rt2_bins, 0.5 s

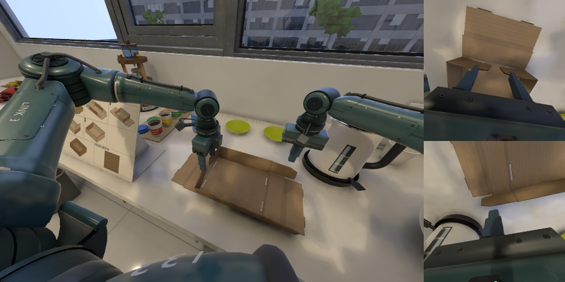R 535 -113 85, 1 0 -100, 7 100 0, 0. L 434 164 76, 1 0 -100, 100 -7 1, 67. Base. Head 20 38. Camera 110 30 438, 74 27 -62, 35 -94 0

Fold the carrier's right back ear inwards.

0 128 128 128 128 128 128 255 128 125 115 128 128 128 172 128 128 128 128 128
